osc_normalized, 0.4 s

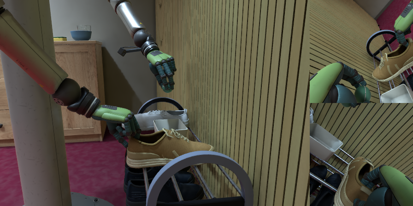R 325 -36 468, 28 9 -96, 91 29 29, 6, tips 16 36 124, 23 60 125, 7 55 125, -10 40 64, -21 39 57. L 395 171 602, 33 -5 -94, -50 84 -22, 31, tips 15 -26 125, 22 -71 128, 4 -73 132, -9 -33 67, -20 -33 62. Camera 536 -641 727, -21 95 -22, 98 21 -2

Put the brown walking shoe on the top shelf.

[-0.015, 0.000, 0.094, -0.002, -0.012, -0.001, 1.00, 0.010, 0.058, -0.031, -0.005, -0.020, -0.007, -0.005, -0.039, -0.023, 0.001, -0.001, -0.028, 0.001, 0.002, -0.017, -0.209, -0.329, 0.146, -0.286, 0.063, -0.057, 0.66, 0.000, 0.000, 0.000, 0.000, 0.000, 0.000, 0.000, 0.000, 0.000, 0.000, 0.000, 0.000, 0.000, 0.000, 0.000]
